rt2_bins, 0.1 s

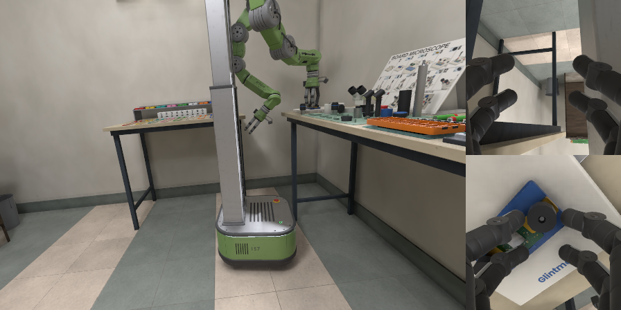R 377 161 870, 0 0 -100, -55 -83 0, 30, tips 18 -23 147, 18 23 147, -18 22 146, -18 -22 146. L -11 204 733, -67 7 -74, -10 -99 0, 49, tips 18 33 147, 18 -33 146, -18 -33 146, -18 33 146. Base. Camera 42 -1208 943, -12 96 -26, 99 10 -8

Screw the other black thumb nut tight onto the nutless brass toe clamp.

0 128 126 128 128 128 172 195 128 128 128 128 128 128 128 128 128 128 128 128 128 128 128 128 128 128 154 128 128 128 128 128 128 128 128 128 128 128 128 128 128 128
